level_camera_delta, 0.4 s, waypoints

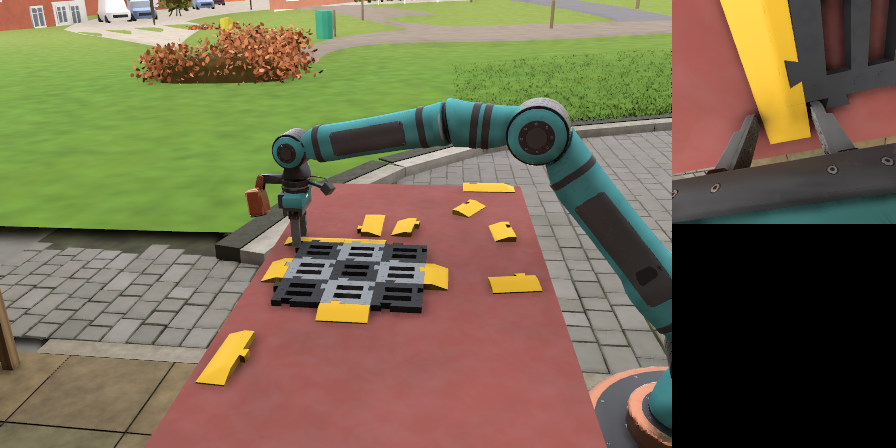R -113 591 1430, 0 100 0, -16 0 -99, 58. Base. Camera 1407, -1 37 93, 100 4 0

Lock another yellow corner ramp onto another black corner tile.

R595458556500555500500 B500500500
